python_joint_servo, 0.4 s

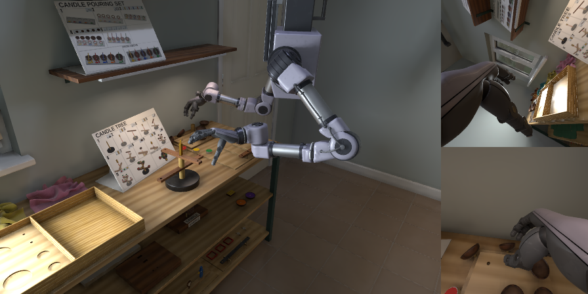R joints 8 16 95 3 -60 56, 564 -379 162, 30 31 -90, 72 -69 0, 42, tips 15 18 124, 23 75 125, 5 75 125, -11 40 66, -27 38 59. L joints -51 28 135 -74 -40 68, 314 365 309, 59 53 -61, -77 13 -62, 96, tips 15 12 123, 26 -105 124, 5 -106 125, -16 -106 122, -40 -102 103. Torso joints 561. Base. Camera 82 1401 851, 14 -89 -44, -99 -16 1
right.servo_j([0.134, 0.271, 1.662, 0.059, -1.054, 0.978])
right.gripper.move(0.042)
right.move_thumb(0.015, 0.018, 0.124)
right.move_index(0.023, 0.075, 0.125)
right.move_middle(0.005, 0.075, 0.125)
right.move_ring(-0.011, 0.040, 0.066)
right.move_little(-0.027, 0.038, 0.059)
left.servo_j([-0.897, 0.488, 2.350, -1.298, -0.692, 1.189])
left.gripper.move(0.096)
left.move_thumb(0.015, 0.012, 0.123)
left.move_index(0.026, -0.105, 0.124)
left.move_middle(0.005, -0.106, 0.125)
left.move_ring(-0.016, -0.106, 0.122)
left.move_little(-0.040, -0.102, 0.103)
torso.move(0.561)
base.move(0.000, 0.000, 0.000)

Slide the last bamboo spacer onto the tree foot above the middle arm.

right.servo_j([0.115, 0.280, 1.558, -0.162, -1.038, 1.325])
right.move_ring(-0.012, 0.040, 0.065)
